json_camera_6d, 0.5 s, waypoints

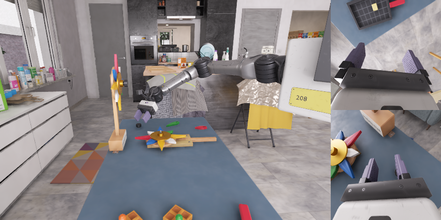R -128 44 993, -42 76 -49, -85 -14 51, 43. L 309 42 226, -23 85 48, 60 -26 75, 94. Base. Camera 1159, -1 -95 -30
{"right": {"position": [-0.128, 0.044, 0.993], "rotation": [-0.316, -0.633, -0.707, -0.849, -0.144, 0.508], "gripper": 0.043}, "left": {"position": [0.309, 0.042, 0.226], "rotation": [-0.763, -0.462, 0.451, 0.603, -0.258, 0.755], "gripper": 0.094}, "base": [0.000, 0.000, 0.000]}

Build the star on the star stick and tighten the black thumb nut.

{"right": {"position": [-0.148, 0.045, 1.022], "rotation": [-0.358, -0.641, -0.678, -0.796, -0.170, 0.581], "gripper": 0.043}, "left": {"position": [0.309, 0.042, 0.226], "rotation": [-0.764, -0.462, 0.451, 0.602, -0.258, 0.755], "gripper": 0.094}, "base": [0.000, 0.000, 0.000]}
